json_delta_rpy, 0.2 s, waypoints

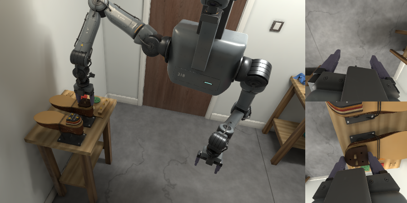R 225 -565 178, 0 0 -100, 22 -97 0, 70. L 260 188 78, 0 0 -100, 0 -100 0, 94. Base. Camera 956 88 1014, -72 -24 -65, -39 92 9

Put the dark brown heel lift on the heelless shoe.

{"right": {"position": {"x": 0.0, "y": 0.0, "z": -5.0}, "rotation": {"roll": 0.1, "pitch": 0.0, "yaw": -0.1}, "grip": 0.64}, "base": {"forward": -0.1, "left": 0.0, "turn_left": 0.0}}
